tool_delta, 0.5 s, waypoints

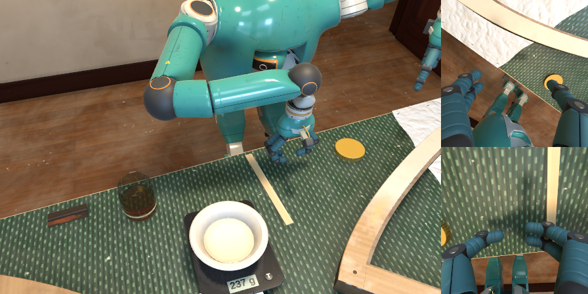R 173 666 627, 0 100 -1, -96 0 -27, 31, tips 0 -25 129, 12 24 131, -12 24 130. L 524 518 784, 0 100 1, -56 1 -83, 110, tips 0 64 145, 12 -63 147, -12 -62 147. Camera 713, -1 71 71, 100 1 0

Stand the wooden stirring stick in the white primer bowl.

R468568509500500490501t500500500i500500500m500500500 L500500500500500500501t500500500i500500500m500500500
